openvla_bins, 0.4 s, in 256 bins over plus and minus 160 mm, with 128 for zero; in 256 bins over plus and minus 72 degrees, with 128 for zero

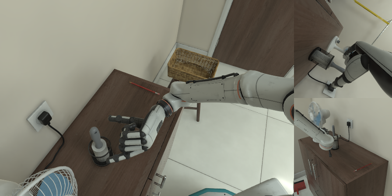R -118 138 704, -99 12 7, 6 83 -55, 90, tips 22 -9 177, 22 143 178, 9 61 105, -14 57 93, -31 55 85. Camera 797, 3 -60 -80

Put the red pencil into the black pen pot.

151 110 142 109 164 142 114 128 140 128 128 114 128 128 128 128 128 128 128 128 128 128
